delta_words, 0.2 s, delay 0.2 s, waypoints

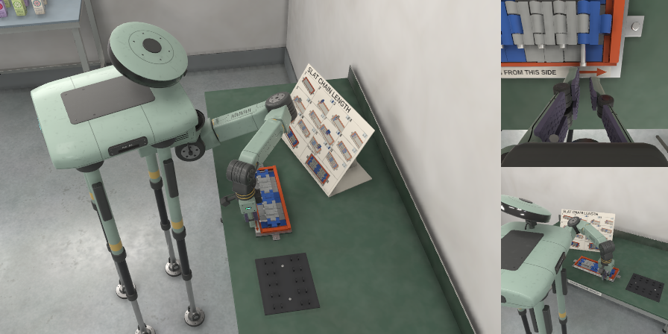R -4 1437 1101, 13 99 2, 14 0 -99, 14. Base. Camera 2349, 0 73 68, 100 1 0

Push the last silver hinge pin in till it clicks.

R right 5 up 1 near 10 tipnear 1 ccw 1 tipleft 7 B499500500
